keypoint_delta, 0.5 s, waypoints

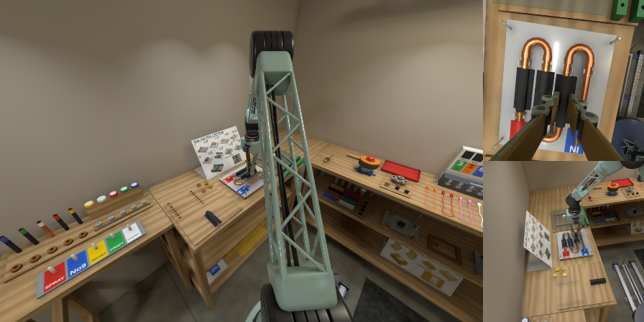R 63 665 928, 0 100 0, 70 0 -72, 19. Base. Camera 759, 0 53 85, 100 0 0

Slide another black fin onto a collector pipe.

R500518500513500487487500513
